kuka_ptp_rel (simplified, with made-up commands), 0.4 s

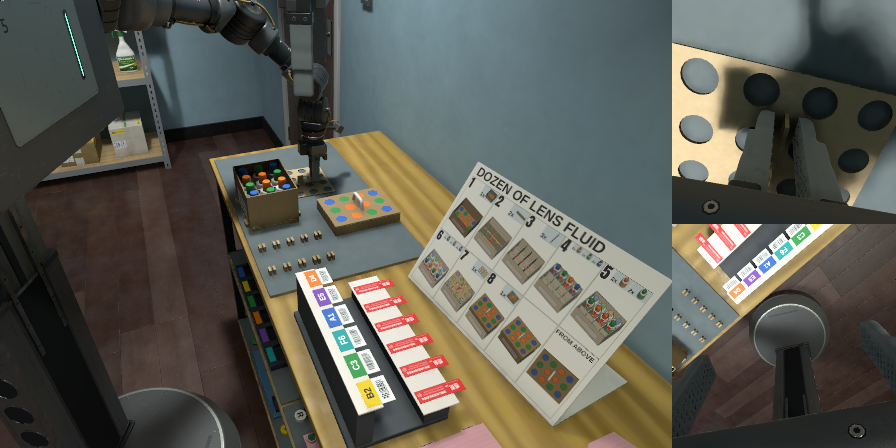R joints 151 -3 -147 91 -26 60 -172, 521 -82 562, 0 0 -100, 0 -100 0, 110. L joints 67 61 -115 65 -44 7 -56, 425 611 29, 0 0 -100, 41 -91 0, 16. Torso joints 886. Base. Camera 599 -632 730, -7 81 -58, 100 9 1

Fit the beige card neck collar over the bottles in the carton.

R: PTP_REL {A1 -0.07, A2 -0.07, A3 -0.02, A4 -0.14, A5 0.00, A6 0.07, A7 -0.02}
L: PTP_REL {A1 -0.25, A2 -0.23, A3 -0.02, A4 -0.51, A5 0.17, A6 0.31, A7 -0.12}
L: GRIP(0.3)
